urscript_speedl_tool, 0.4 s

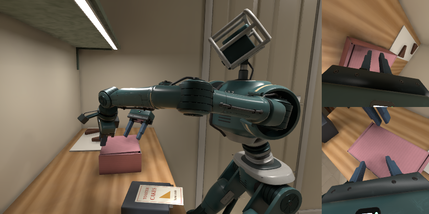R -118 264 865, -34 75 -56, -86 0 51, 58. L -222 258 776, -27 85 45, -35 -52 78, 22. Base. Camera 1224, 0 16 99, 100 -2 0

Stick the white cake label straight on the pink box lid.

speedl(in_tool([-0.036, 0.073, -0.030, 0.00, 0.01, 0.00]), a=5) # right
rq_move(244) # right
speedl(in_tool([-0.077, -0.185, -0.124, -0.12, 0.10, -0.36]), a=5) # left
rq_move(204) # left
set_base([0.000, 0.000, 0.000])
